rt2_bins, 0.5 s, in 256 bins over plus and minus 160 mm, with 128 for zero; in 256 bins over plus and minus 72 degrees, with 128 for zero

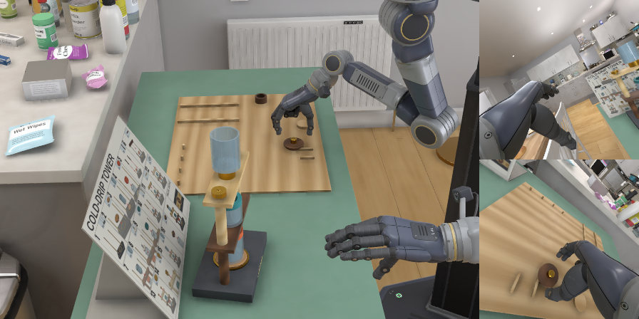R 44 -507 63, 0 0 -100, 34 -94 0, 71, tips 15 4 125, 24 89 125, 6 90 126, -10 40 66, -22 39 60. L 712 -66 289, 26 -68 -69, -43 56 -71, 96, tips 15 12 123, 21 -106 124, 4 -106 125, -13 -107 122, -28 -104 102. Base. Camera 1501 203 1013, -72 -44 -54, -50 86 -3

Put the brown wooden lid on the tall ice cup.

0 128 127 125 128 128 128 77 128 131 128 128 124 128 128 125 128 128 128 128 128 128 128 128 128 128 128 128 128 0 128 128 128 128 128 128 128 128 128 128 128 128 128 128 128 128 128 128
